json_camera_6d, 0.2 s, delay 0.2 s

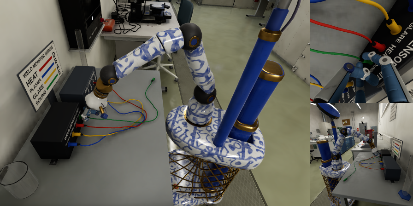R -299 61 804, -52 66 54, -85 -37 -37, 22, tips 0 27 100, 15 2 145, -15 3 145. Base. Camera 650, 7 -76 -65
{"arm": {"position": [-0.299, 0.061, 0.804], "rotation": [0.040, 0.653, -0.757, -0.852, -0.374, -0.367], "gripper": 0.022, "thumb": [0.000, 0.027, 0.100], "index": [0.015, 0.002, 0.145], "middle": [-0.015, 0.003, 0.145]}, "base": [0.000, 0.000, 0.000]}

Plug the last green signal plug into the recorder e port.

{"arm": {"position": [-0.299, 0.061, 0.804], "rotation": [0.040, 0.653, -0.757, -0.852, -0.374, -0.367], "gripper": 0.034, "thumb": [0.000, 0.028, 0.101], "index": [0.021, 0.010, 0.146], "middle": [-0.021, 0.010, 0.146]}, "base": [0.000, 0.000, 0.000]}
